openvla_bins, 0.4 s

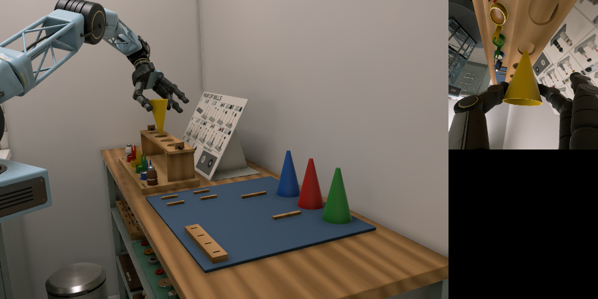R -242 -162 1533, 39 84 -38, 81 -11 58, 52, tips 0 -39 176, 30 99 175, 0 36 178, -30 99 175. Base. Camera 411, -4 -97 -22

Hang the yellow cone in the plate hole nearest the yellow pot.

130 185 141 128 127 126 63 128 128 128 128 128 128 128 128 128 128 128 128 128 128 128
